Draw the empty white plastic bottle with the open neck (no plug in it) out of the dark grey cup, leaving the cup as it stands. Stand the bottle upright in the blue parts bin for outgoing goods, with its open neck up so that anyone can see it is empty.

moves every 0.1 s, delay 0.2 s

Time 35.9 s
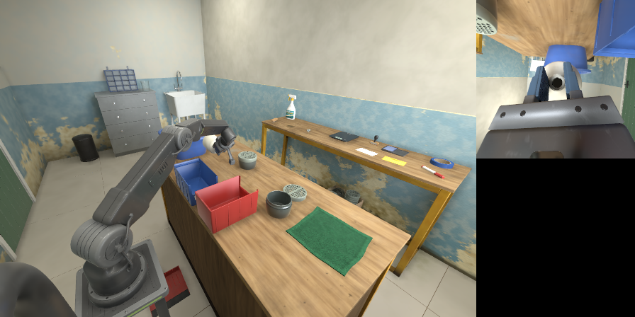C528 R474615491469569566420519443027

R492483494494516517500
R492485493493516518500
R491486492493517519500
R491488491492517520500
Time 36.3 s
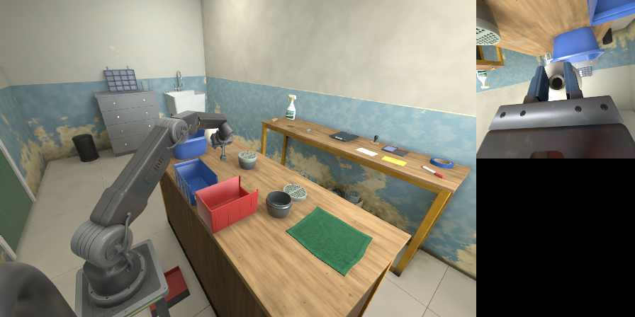C528 R471606489468566568407494462027

R489488490492517520500
R488488489492517521500
R488488489491517521500
R488489489491517522500
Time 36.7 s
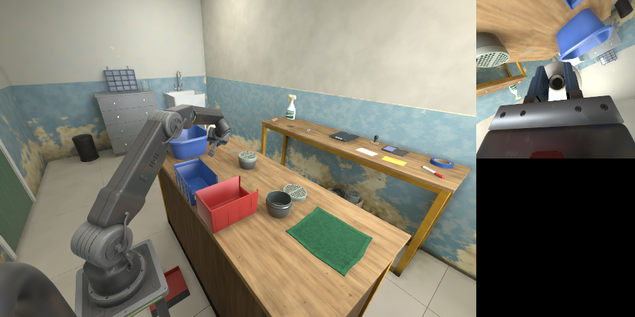C528 R467601485467565568407465489027

R487490489490518522500
R487491488490518522500
R488493488490518522500
R488494489490518522500
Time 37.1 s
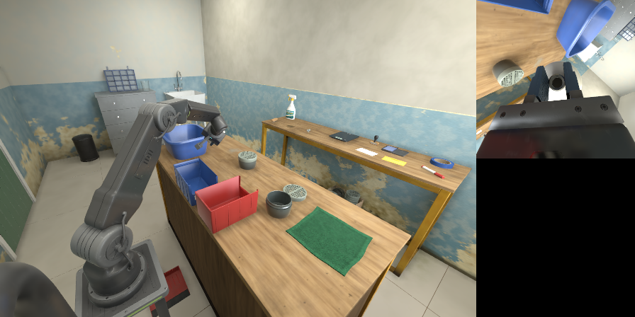C528 R461595480464564568427435522027

R489496489489518522500
R490497489489518522500
R491498490489518522500
R491499490488518522500
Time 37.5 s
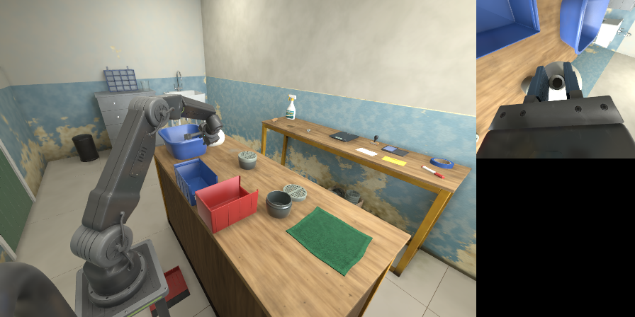C528 R457593475462563568455423546027

R492500490488518521500
R492501490488518521500
R492501489489518521500
R493502489489517520500
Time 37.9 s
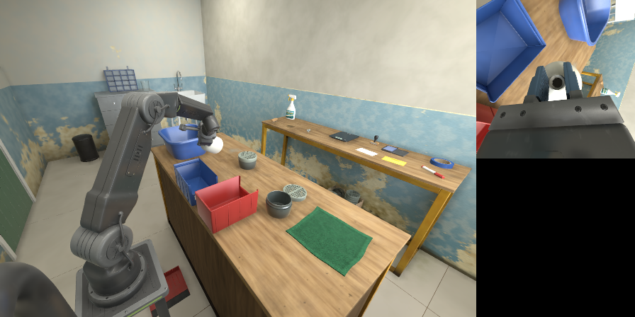C528 R453593471460563567495426567027

R494502490488517520500
R494502490488516519500
R494502491489516518500
R494503492490516518500
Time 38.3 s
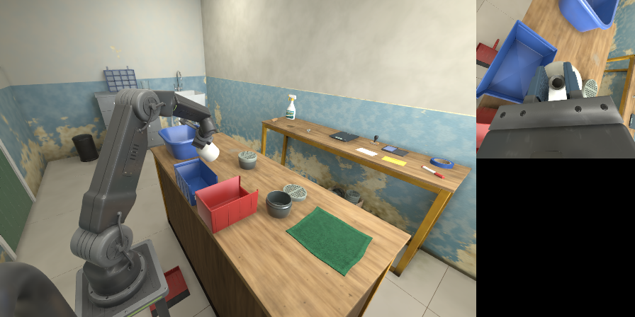C528 R450594466459562566538446575027

R495502494490515518500
R495502495490514517500
R496502495491513515500
R496503496491513514500
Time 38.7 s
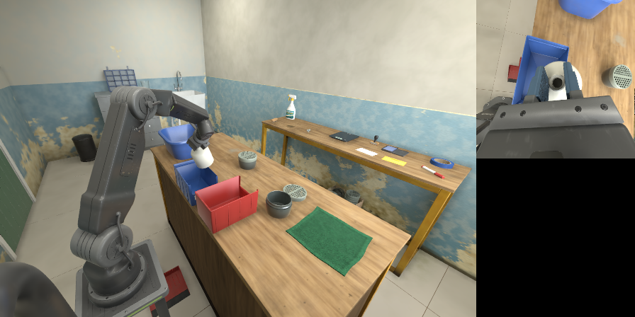C528 R448595463458562566563467571027

R497502497492512514500
R497502498493511513500
R498502499495507508500
hold
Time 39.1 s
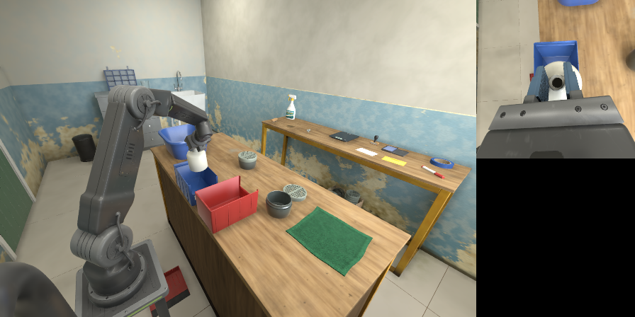C528 R446596461457561566580492560027

R500500500
hold
R500501500
R500509500
R500520500
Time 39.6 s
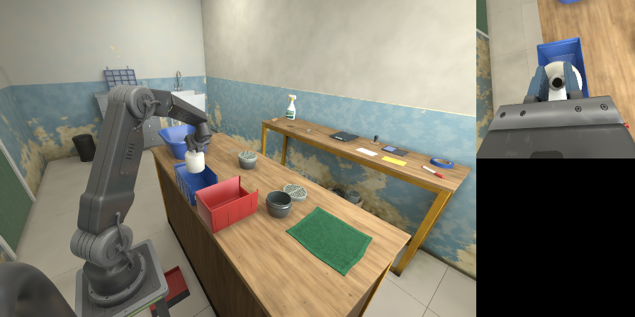C528 R446596461457561566584500555027

R501533500
R501543500
R500548500
R500546501
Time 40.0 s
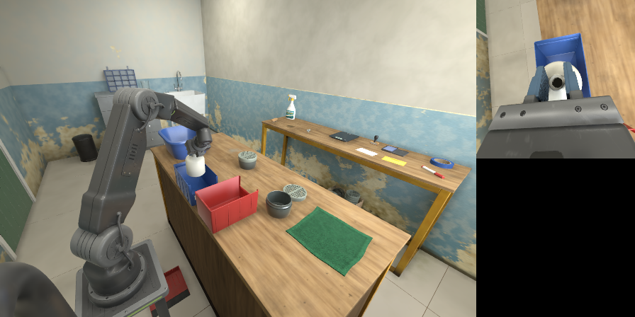C528 R446607461457561566584500555027

R500540500
R500532500
R500522500
R500515500
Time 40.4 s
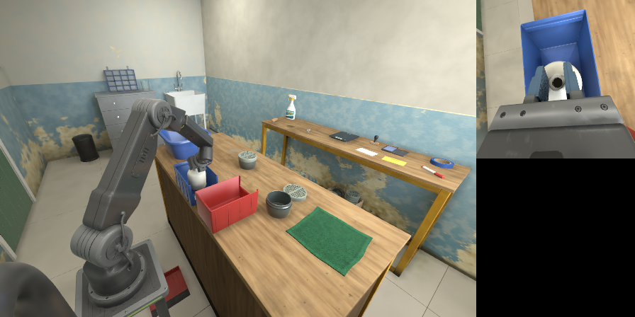C528 R446623461457561566584500555027

R501511500
R500509500
R500505500
hold
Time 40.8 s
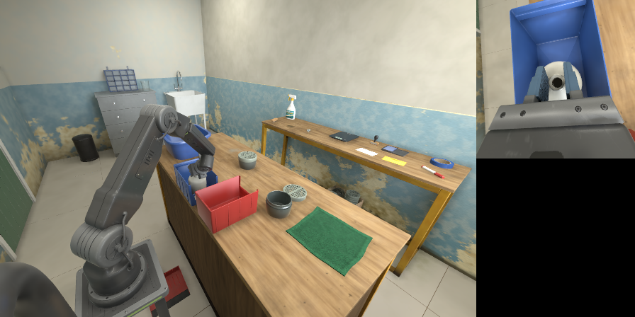C528 R446631461457561566584500555027

hold
R500500500500500500517
hold
hold
hold
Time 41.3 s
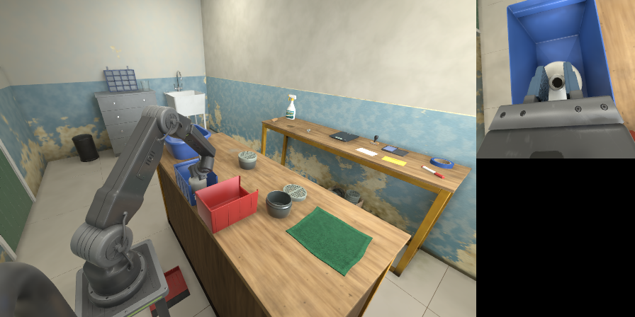C528 R446632461457561566584500555028

hold
hold
R501495499
R501487498
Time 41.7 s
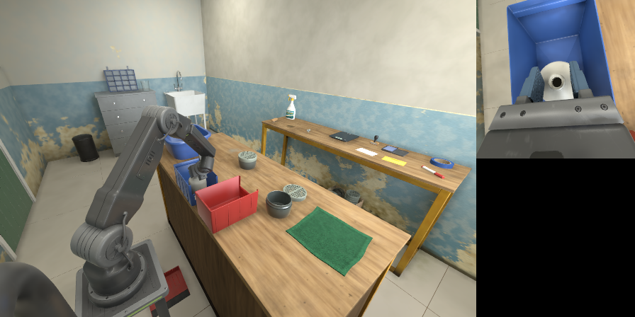C528 R446632461457561566584500555044

R500480496498500499500
R497478495494500496500
R493482495490500493500
R488491495487501491500
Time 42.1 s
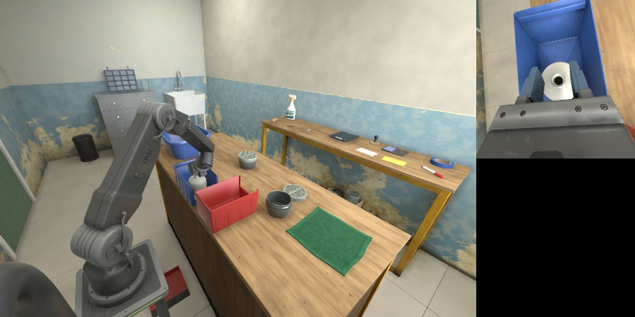C528 R445625460458565564584500555044

R486498496485501490482
R485500497484500489500
R486500497484500489500
R486499497484501489500
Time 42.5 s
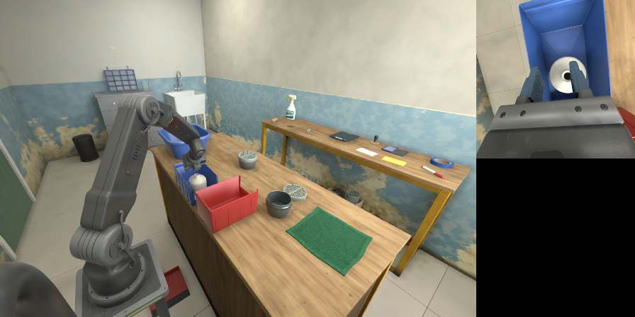C528 R441623458468580551584499555044

R487499496484501489500
R487499496485501488500
R487500496485501489500
R487502496484501490500
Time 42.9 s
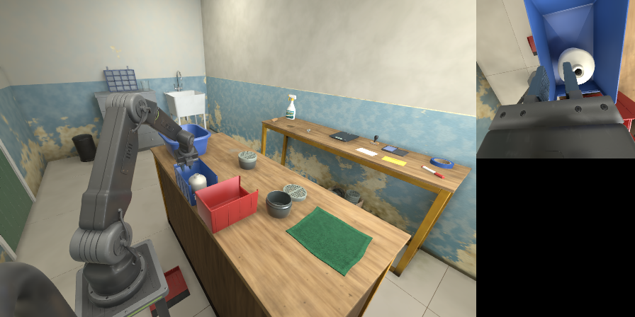C528 R435622456482593531584498555026

R489505495485501490500
R491508495488500491500
R493507497491500493500
R495505498494500496500
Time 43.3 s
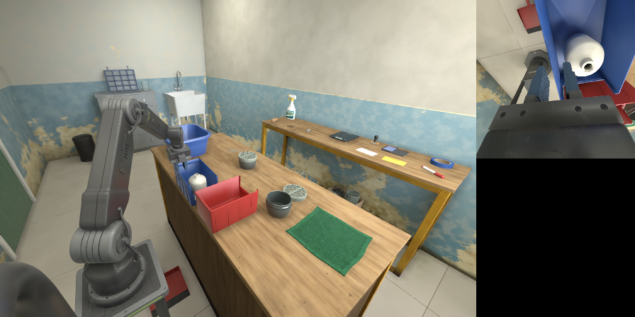C528 R429624454499600509584496554026

R497503498496500498500
hold
R500501500
hold
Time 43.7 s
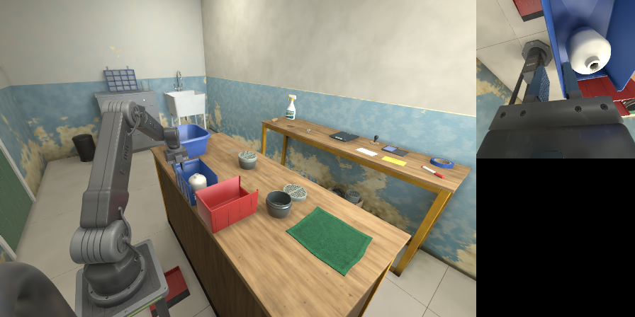C528 R428625453503600502584496555026

hold
R501508501
R501517502500499500500
R502524502
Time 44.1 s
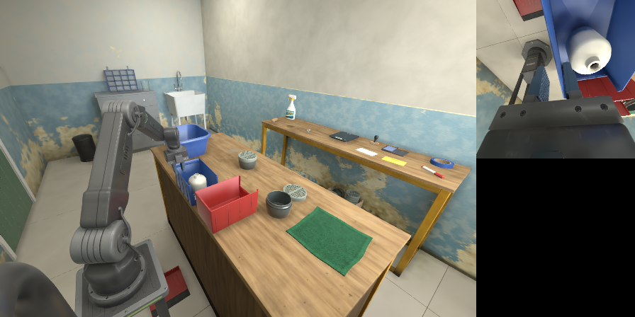C528 R428627454503600502584496555026

R502525503500499500500
R502521502500499500500
R501514502
R500507501
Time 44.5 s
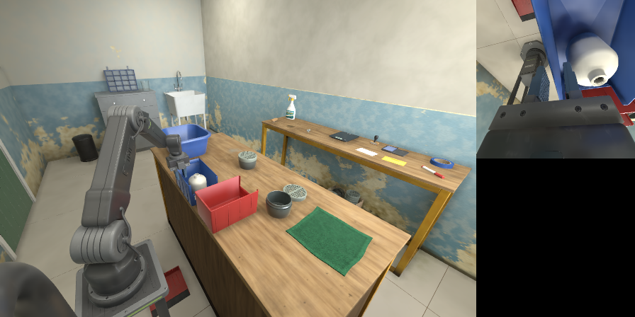C528 R429636455503600502583496556026

hold
R500500500
R500500500500500500474
hold
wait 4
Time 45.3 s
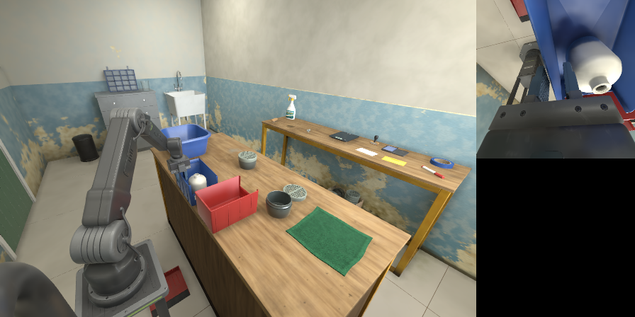C528 R429638455503600502583496556026

hold
hold
hold
hold
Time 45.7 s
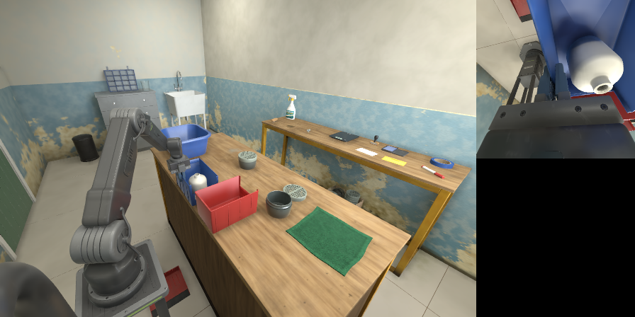C528 R429638455503600502583496556003

R501500500
R505500503
R511499507
R517499512
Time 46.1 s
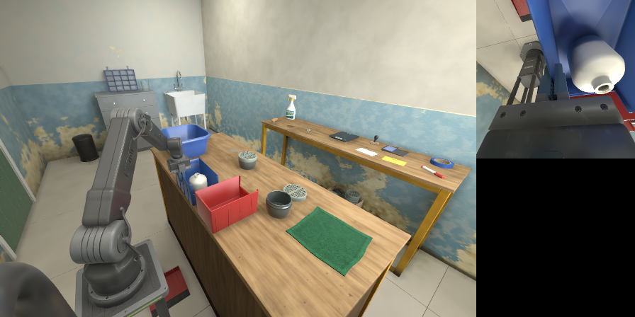C528 R429638455503600502583497556003

R520499514
R522499516
R524499518
R525499518
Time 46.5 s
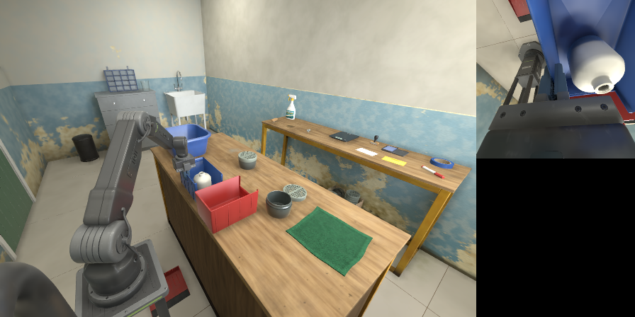C528 R435638459502600501583497556003

R525499518
R524499517
R523499516
R520499514
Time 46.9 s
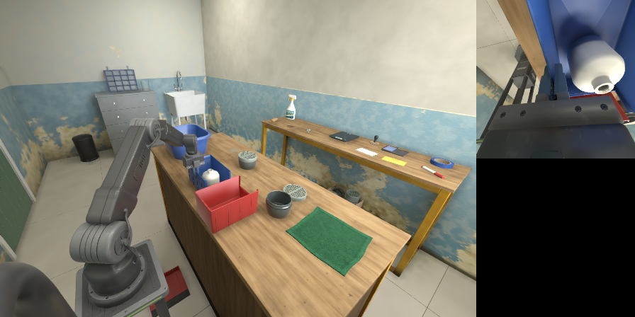C528 R445638467502600501583497556003

R517499512
R512499509
R509499506
R504499504
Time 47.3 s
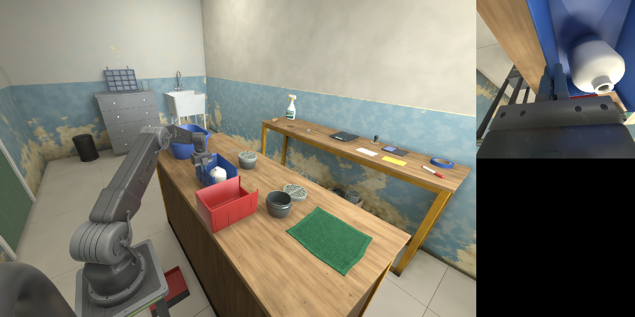C528 R453638473502600501583497556003

hold
hold
hold
hold
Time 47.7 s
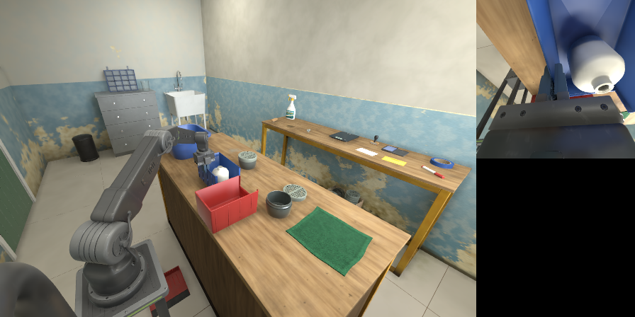C528 R456638474502600502583497556003

hold
R500498501
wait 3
R500498500501500499517
hold
hold
R500499501
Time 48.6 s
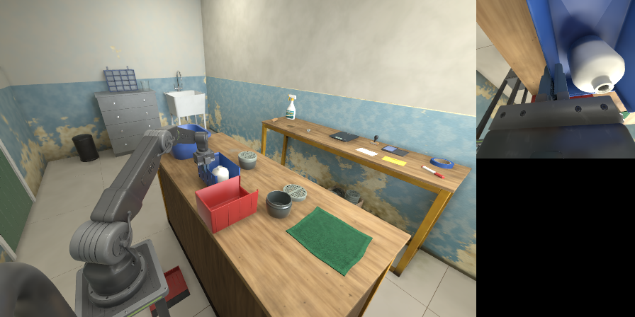C528 R456638474502600502583497556003

hold
hold
R500496499
R499487499
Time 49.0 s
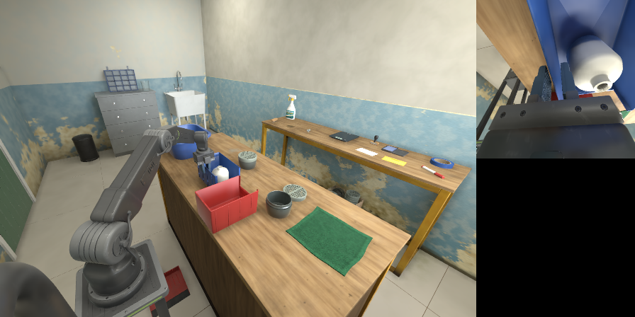C528 R456638475503600503583496556020

R499475498
R498465497
R496457490500500500530
R493455481
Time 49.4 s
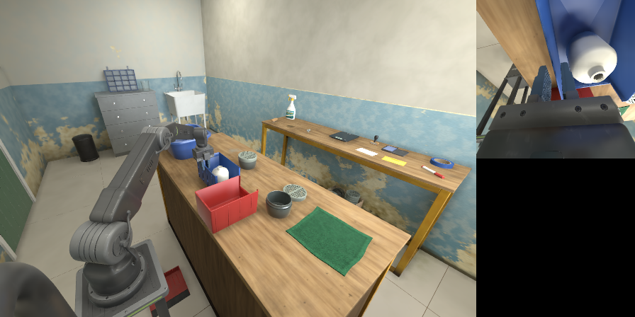C528 R455628474503600503583496556020

R492457475
R493462475
R494470480
R496480486
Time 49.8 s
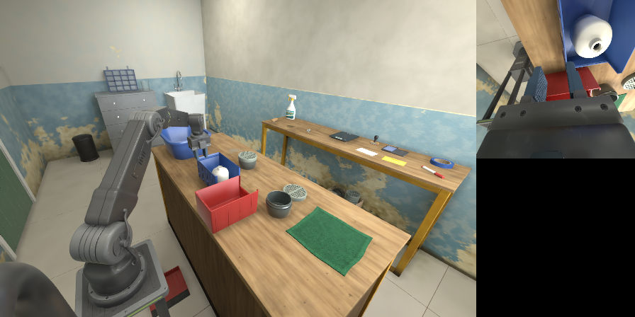C528 R453612466503600503583496556039

R498489492
R499495496
R500499499
hold
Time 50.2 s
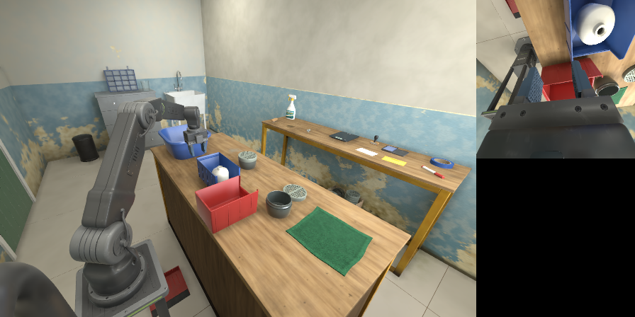C528 R451604461503600503583496556050

hold
hold
hold
R500501500
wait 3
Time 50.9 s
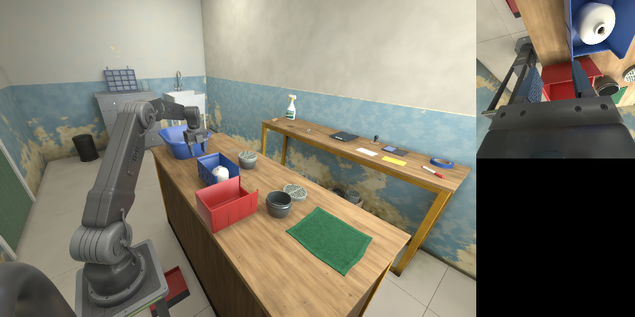C528 R451605461503600503583496556050

hold
hold
hold
hold
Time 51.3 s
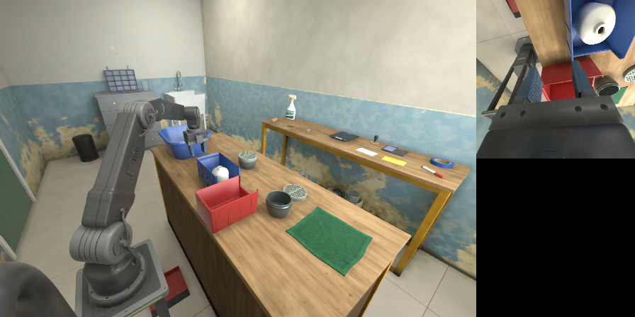C528 R451605461503600503583496556050

hold
hold
hold
hold
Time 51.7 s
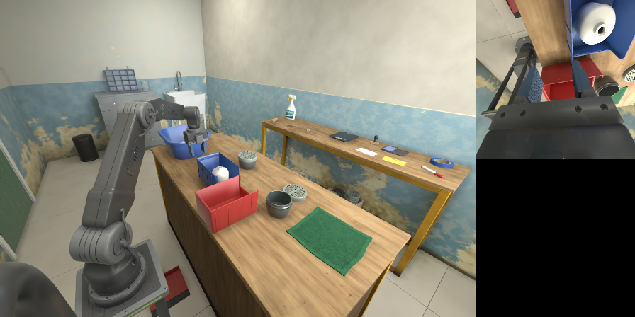C528 R451605461503600503583496556050

done
